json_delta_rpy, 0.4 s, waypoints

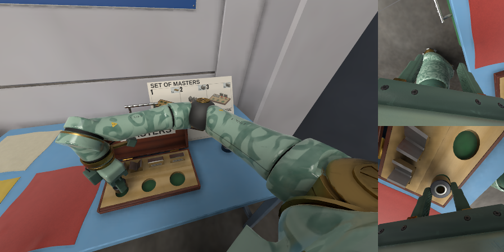R 490 1 867, -1 1 -100, -94 -35 0, 40. L 405 290 908, 1 -1 -100, 51 -86 1, 70. Base. Head -38 38. Camera 190 -53 1261, 62 -49 -62, -62 -79 0

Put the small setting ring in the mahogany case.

{"right": {"position": {"x": -3.0, "y": 2.3, "z": -7.2}, "grip": 0.27}, "left": {"position": {"x": -0.3, "y": -0.2, "z": 0.3}}, "base": {"forward": 0.0, "left": -0.1, "turn_left": 0.0}}
